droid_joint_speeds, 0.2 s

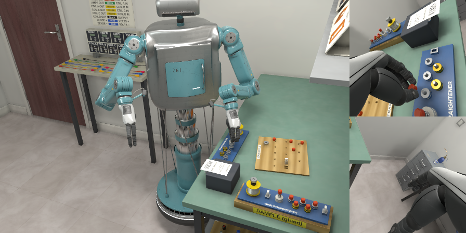R joints 31 35 -13 118 30 -96 26, 492 -283 1021, 0 0 -100, 100 0 0, 96, tips 15 -12 123, 21 106 124, 4 106 125. L joints 12 23 -32 124 -2 -89 44, 415 169 891, 0 0 -100, -99 -11 0, 8, tips 15 -36 124, 24 -59 125, 6 -58 125. Torso joints 370. Base. Camera 1696 -190 1778, -87 6 -49, 12 99 -7

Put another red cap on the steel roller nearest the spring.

[-0.01, 0.00, 0.01, 0.00, 0.01, 0.01, 0.00, 0.00, 0.000, 0.000, 0.000, 0.000, 0.000, 0.000, 0.000, 0.000, 0.000, -0.02, -0.07, -0.07, -0.05, -0.12, 0.01, 0.06, 1.00, 0.000, 0.000, 0.000, 0.000, 0.000, 0.000, 0.000, 0.000, 0.000, 0.000, 0.000, 0.000, 0.00]
